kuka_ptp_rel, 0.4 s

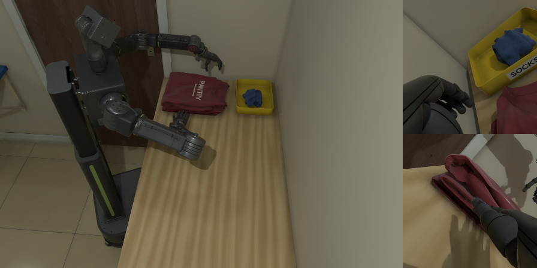R joints 73 38 -125 117 -19 -27 89, 369 -4 10, 13 26 -96, 43 85 29, 25, tips 47 87 62, 22 121 81, 4 129 86, -15 122 82, -33 104 70. L joints 65 45 -67 78 58 -51 22, 662 253 139, 7 -2 -100, -97 22 -7, 61, tips 13 -2 104, 18 -76 106, 3 -76 105, -11 -77 103, -23 -78 91. Torso joints 748. Base. Camera 86 -1098 1265, 23 61 -76, 94 -34 1

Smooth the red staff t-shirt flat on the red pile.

R: PTP_REL {A1 1.07, A2 0.19, A3 1.42, A4 -4.64, A5 1.18, A6 5.51, A7 0.21}
L: PTP_REL {A1 -0.01, A2 0.05, A3 0.01, A4 0.07, A5 -0.01, A6 0.00, A7 0.03}
